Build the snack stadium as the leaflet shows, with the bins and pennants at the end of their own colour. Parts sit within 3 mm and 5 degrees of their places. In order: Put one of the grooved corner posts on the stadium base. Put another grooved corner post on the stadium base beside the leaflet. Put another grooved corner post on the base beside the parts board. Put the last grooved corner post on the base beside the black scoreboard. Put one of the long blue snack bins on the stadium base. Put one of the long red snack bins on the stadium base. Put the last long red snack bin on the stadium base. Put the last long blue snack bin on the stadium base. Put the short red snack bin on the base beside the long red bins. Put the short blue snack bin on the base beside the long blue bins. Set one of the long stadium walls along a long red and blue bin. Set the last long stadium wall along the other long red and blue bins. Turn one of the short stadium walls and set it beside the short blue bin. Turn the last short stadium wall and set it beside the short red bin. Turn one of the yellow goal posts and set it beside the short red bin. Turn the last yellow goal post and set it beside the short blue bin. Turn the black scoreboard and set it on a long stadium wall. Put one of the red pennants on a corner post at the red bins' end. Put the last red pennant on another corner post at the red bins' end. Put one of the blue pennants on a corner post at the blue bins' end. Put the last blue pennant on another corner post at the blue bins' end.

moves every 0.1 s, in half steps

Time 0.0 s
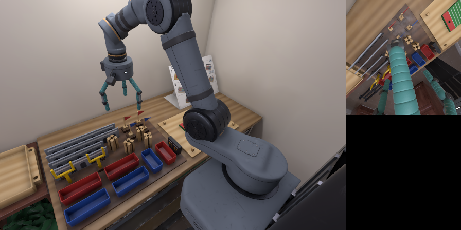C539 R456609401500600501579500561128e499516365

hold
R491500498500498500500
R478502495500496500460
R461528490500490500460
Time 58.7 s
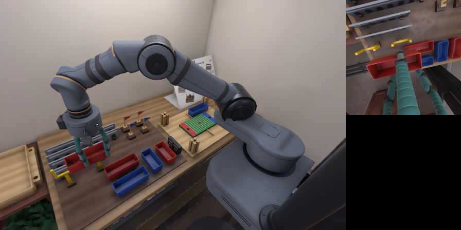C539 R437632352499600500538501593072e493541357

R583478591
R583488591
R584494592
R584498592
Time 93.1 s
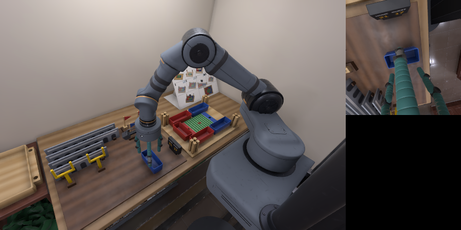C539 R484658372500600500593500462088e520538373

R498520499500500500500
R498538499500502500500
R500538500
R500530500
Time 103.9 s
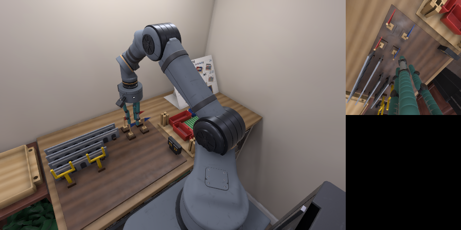C539 R462642412500600501592500539032e495536375

R478498495500490500500
R454496490500480500500
R425496484500468500500
R406494481501460498500
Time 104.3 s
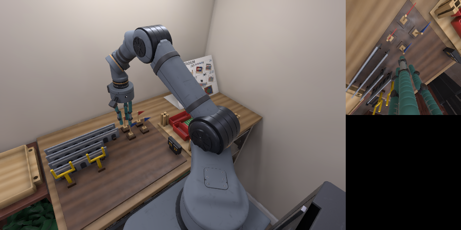C539 R450641409500600500583500556032e489538374

R395494479501456498500
R392496476500456500500
R393498478500458500500
R392500479500460500500
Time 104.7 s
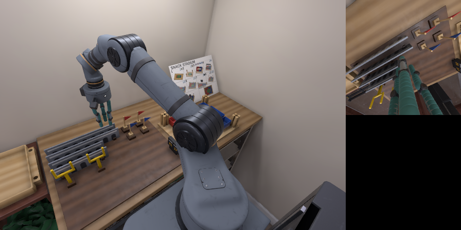C539 R426640404501600500561499579032e471544371

R390504478500462500500
R392512476502466501500
R400528478502474501500
R416540484502480501500
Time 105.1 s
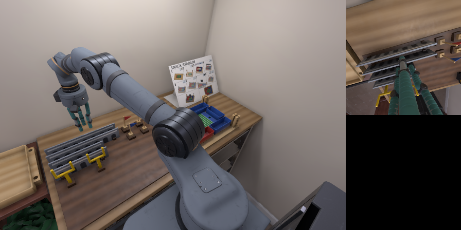C539 R404644399501600500541500591032e452557367

R450546491
R480542499502496501500
R496524505
hold
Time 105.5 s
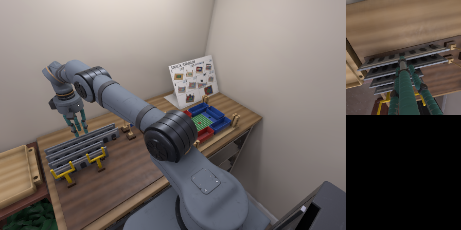C539 R400651399501600500537500593032e446567365

hold
hold
R502518501
R503536503502502501500
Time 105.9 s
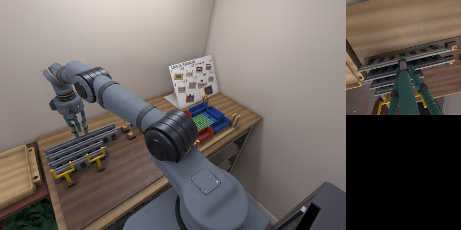C539 R400653399501600500538499593032e446568365

R502538501
R500530500
R498522499
R500518500
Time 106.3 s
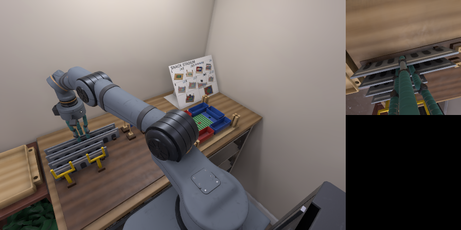C539 R399660399500600501538499592032e446571366

R499510502
hold
R500500500
R500500500500500500475
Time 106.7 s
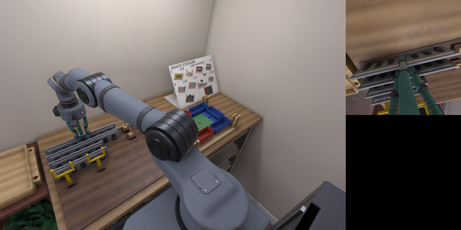C539 R399660399500600501538499592032e446572366

hold
hold
hold
hold
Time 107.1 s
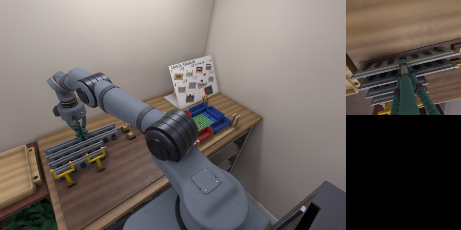C539 R399660399500600501538499592012e446572366

hold
hold
hold
R500484500
R500466500
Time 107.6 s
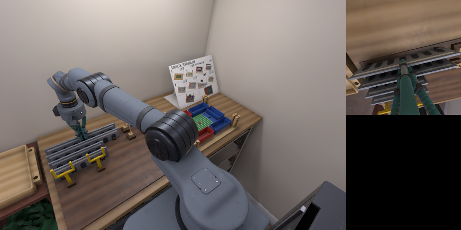C539 R399659399500600501538499592012e446572366

R501446498
R504432501
R515412507e516448503
R531398513e530438507
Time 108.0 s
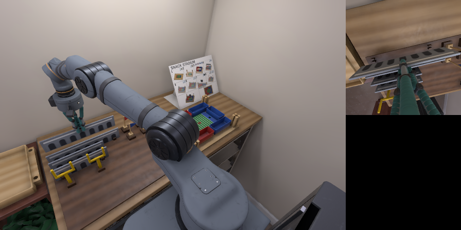C539 R400645400500600501538499592012e448562366

R557402525e548426514
R581420537
R599446544
R608466549
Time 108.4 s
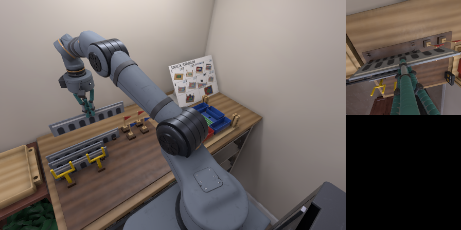C539 R416627407500600501538499592012e462546369

R611480552
R611486552498498499500
R608494549
R602498547
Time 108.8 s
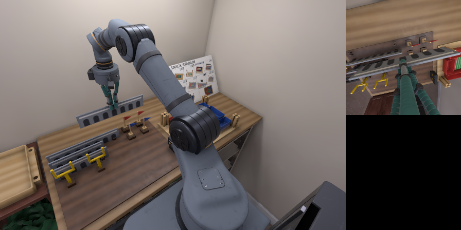C539 R440624418500600501537499593012e479538375

R581500537
R555500525
R527500512
hold
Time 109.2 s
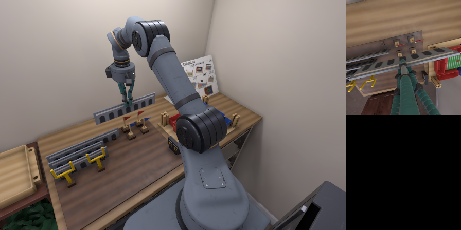C539 R453624424500600500537500593012e487536378

R500500500
hold
B500499500
B500491500
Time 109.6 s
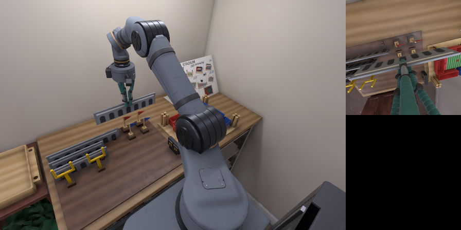C539 R453624424501600501537499593012e487536379

B500477500
B500462500
B500451499
B500446499
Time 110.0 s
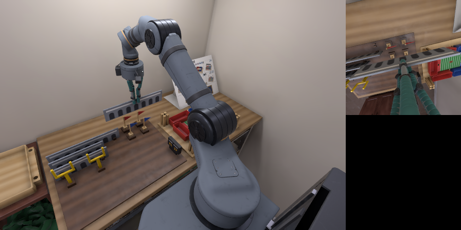C539 R465624433501600501537499593012e499536387

R502500501499500502500 B500448500
B500457500
B500471500
B500487500
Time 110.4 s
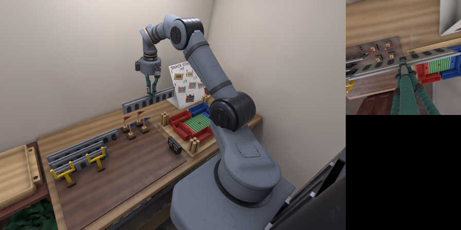C539 R481625445500600500538500593012e515536400

hold
hold
hold
hold
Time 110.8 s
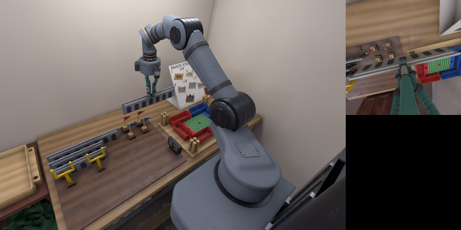C539 R480624445501600501537499593012e514536399

hold
hold
hold
R521500510
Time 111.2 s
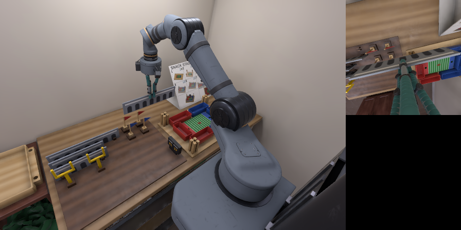C539 R481624445500600500538500593012e515536400

R549502523
R580504539500500500500
R597504546
R606506548
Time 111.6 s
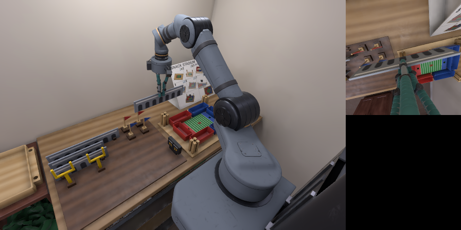C539 R496625452501600501537499593012e524535403

R606508548
R606512551
R606514551
R603522548
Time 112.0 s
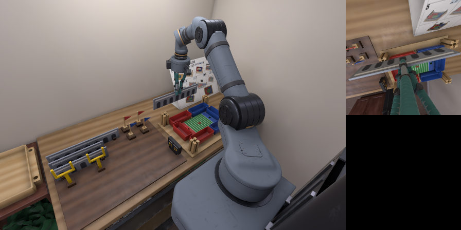C539 R520628463501600500537500593012e537538410

R593528545
R562536529
R530536515
R506522505
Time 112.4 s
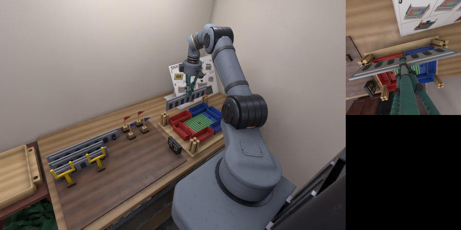C539 R534635470501600500537500593012e545544415

hold
R498500499
hold
hold
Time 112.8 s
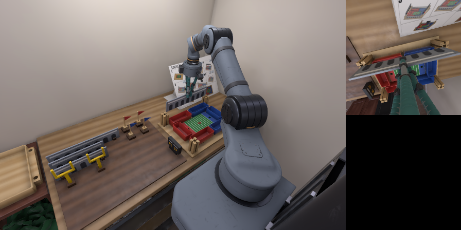C539 R534636470501600501537499593012e545544415

R503504500502498501500
R503508500
R504510498
R503510500
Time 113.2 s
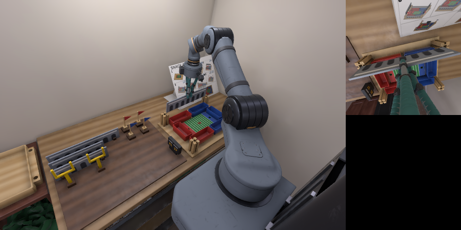C539 R535638470501600501536499593012e546544415

R500510500
R499510502
R500510500
R500510500
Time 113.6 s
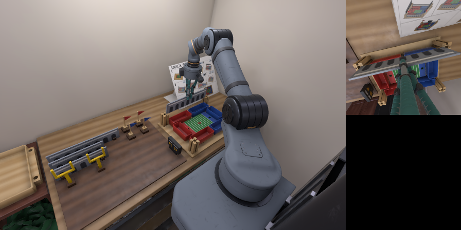C539 R535640470500600501537499593012e546545416

R500512500
R500510500
R500506500
hold
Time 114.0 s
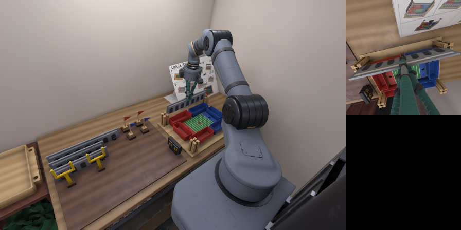C539 R535642470500600501536499593012e546546416

hold
hold
R500518500
R500538500
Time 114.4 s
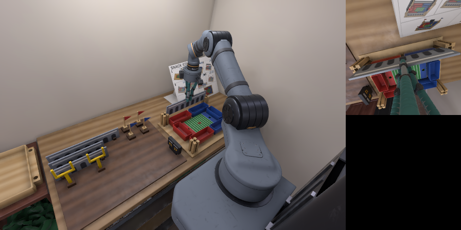C539 R535645470500600501537499593012e546547417

R500546500
R500546500
R500544500
R500542500
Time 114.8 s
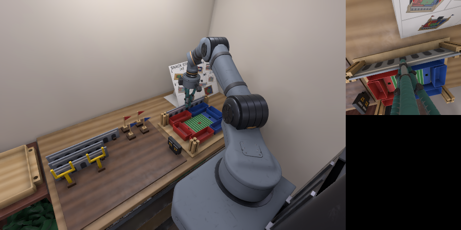C539 R535655470500600501536499593012e545553419

R500532500
R500520500
R500508500
hold
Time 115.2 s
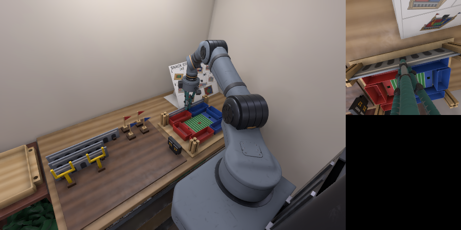C539 R535659470500600501536499593012e545556420

hold
R500502500500500500515
hold
hold
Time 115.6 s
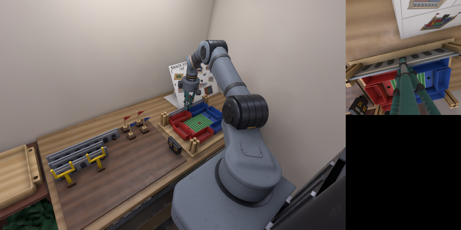C539 R535659470500600501536499593021e545556420

hold
hold
hold
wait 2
R498474499
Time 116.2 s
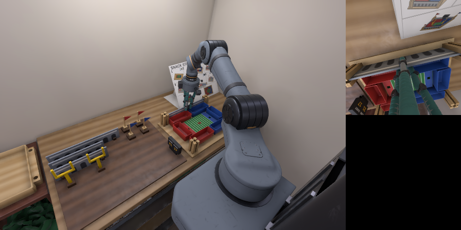C539 R535659470500600501536499593027e545556420

R490446494e502468486
R463432476
R432434456
R406450441
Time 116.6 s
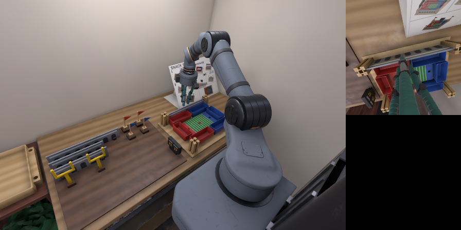C539 R527646465500600502537498593027e542545414

R395470435498500499505
R394484434
R395488432
R394492431497502500500
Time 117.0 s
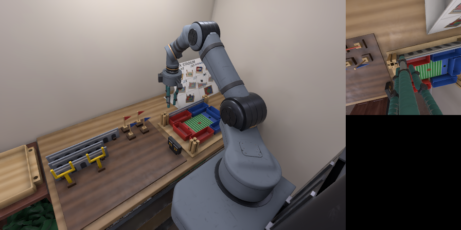C539 R504641451500600502537498593032e528538405

R392494432
R392498432
R394500434
R395500432
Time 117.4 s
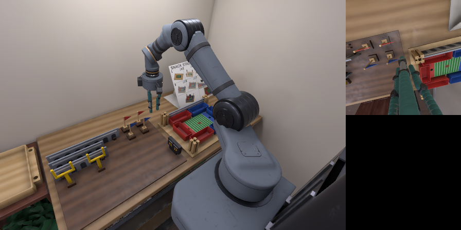C539 R480641436500600501537499593032e513536398

R395500432e436514464
R392502432
R394502434
R392504432
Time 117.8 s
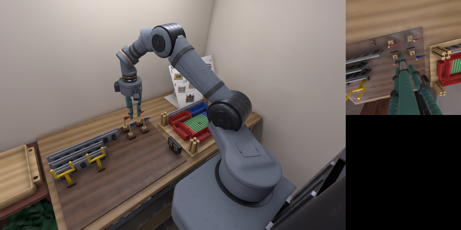C539 R457641421500600501537499593032e498540389

R392504432
R394506434
R394506434
R394508434
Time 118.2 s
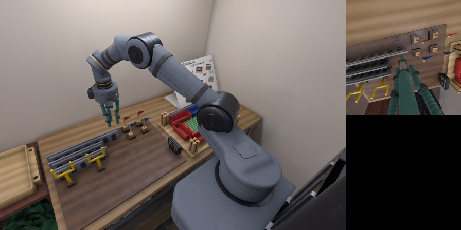C539 R433642407500600500537499593032e481546380

R394510434500500500500
R395518435
R404524440
R436534461500500503500
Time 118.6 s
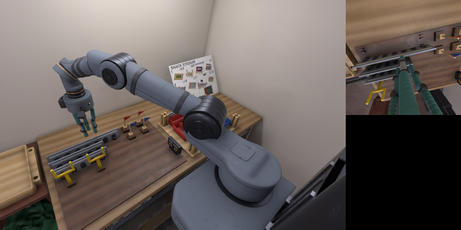C539 R411645392501600500538500593032e463560369

R467538483
R490524499
hold
R499500502
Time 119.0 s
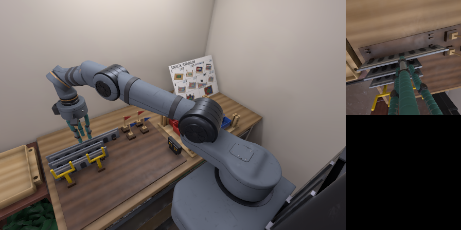C539 R407651390500600500538500593032e460566367

hold
hold
hold
R500518500
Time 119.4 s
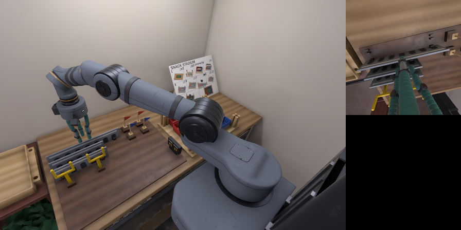C539 R407651390500600500538500593032e460566367

R497536500
R497540500
R499532502
R502524501
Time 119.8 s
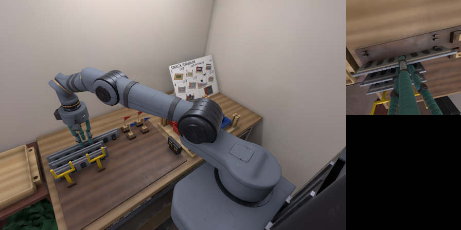C539 R406658390500600500538500593032e459571367

R502518501
hold
hold
hold
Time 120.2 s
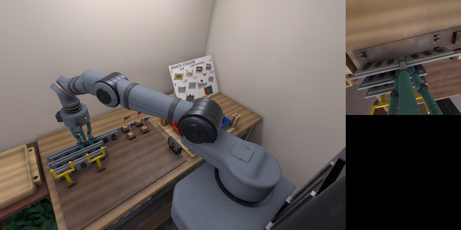C539 R406661390500600500538500593032e459572367

R500500500500500500475
hold
hold
hold
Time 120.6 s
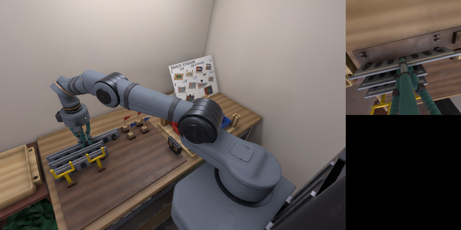C539 R406661390500600500538500593016e459572367

hold
hold
hold
hold
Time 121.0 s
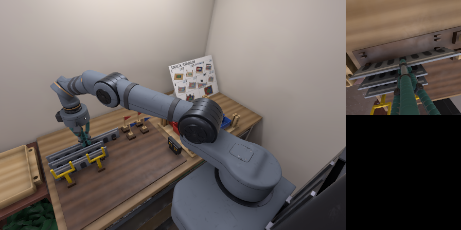C539 R406661390500600500538500593012e459573367

R500484500
R500464500
R502444501
R507428501
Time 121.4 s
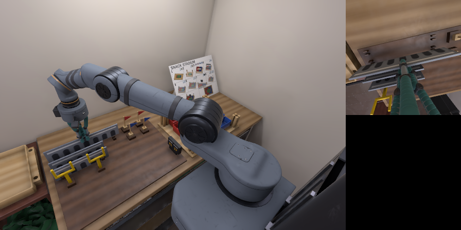C539 R406652390500600500538500593012e459568367

R521408502
R542396506e543412511
R572404514
R597424519
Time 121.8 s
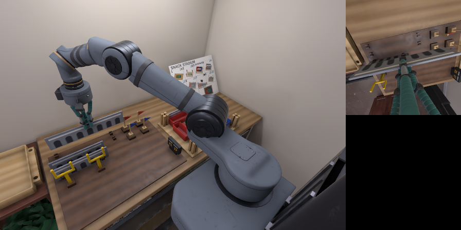C539 R418631392499600501538499593012e469548369

R614446520
R621462521
R624476521
R625484522
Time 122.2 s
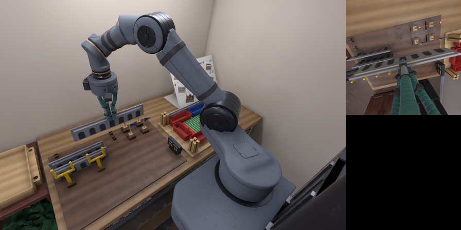C539 R444624397499600501537500593012e491530373

R627490524
R627494524
R626498525
R626500525
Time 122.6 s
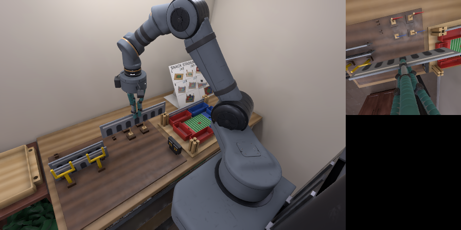C539 R471623402499600500537500593012e512520375

R624502524
R625502522
R625504522e587486506
R624506524
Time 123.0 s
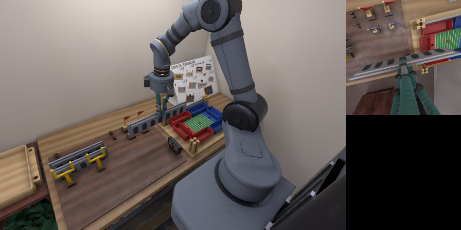C539 R498624407500600500537500593012e531515376

R624506524
R624506524
R621508524
R624510524
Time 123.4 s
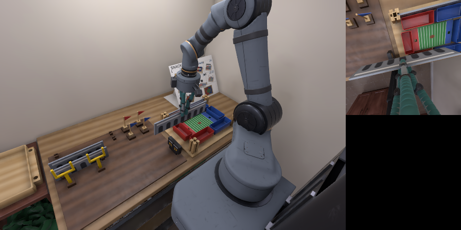C539 R525626412500600500537500593012e549513377

R624510524
R624510524500500500500
R622512522
R622514522
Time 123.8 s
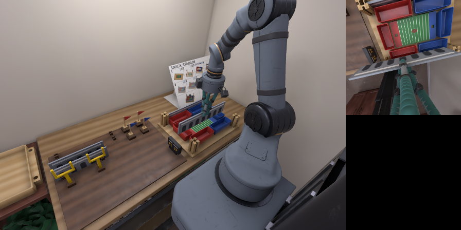C539 R549628417499600500537501593012e564513378

R620520523
R608526521
R574534515
R538536508
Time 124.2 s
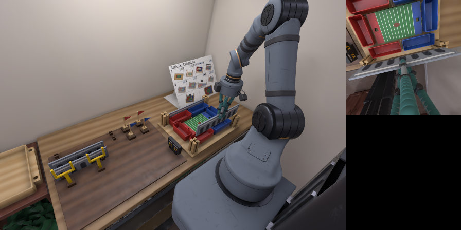C539 R573635421499600499537501593012e576516383

R510524503
hold
R498498499
hold
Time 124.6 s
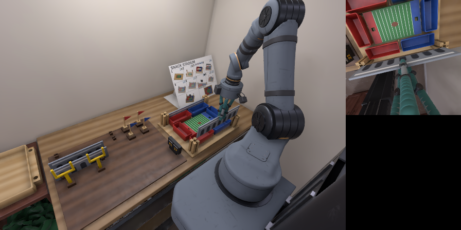C539 R573637421500600500537500593012e577518385

hold
hold
R500502500
R500506497
